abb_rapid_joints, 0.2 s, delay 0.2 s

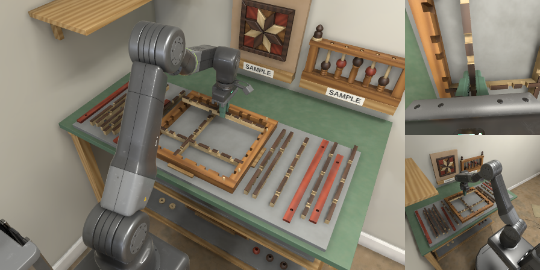R joints -9 46 67 1 66 98, 653 37 894, 0 2 -100, -100 -1 0, 11. Torso joints 395. Base. Camera -165 -384 1661, 61 39 -69, 53 -85 -1
MoveAbsJ [-9.4,46.3,66.9,1.5,66.2,98.3], vmax, fine, tool0;
g_MoveTo 10.9;
Set_torso [394.6];
Set_base [0.0,0.0,0.0];

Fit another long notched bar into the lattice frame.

MoveAbsJ [-9.3,46.6,66.8,1.5,66.1,98.7], vmax, fine, tool0;
g_MoveTo 0.0;
Set_base [-0.2,0.0,0.0];
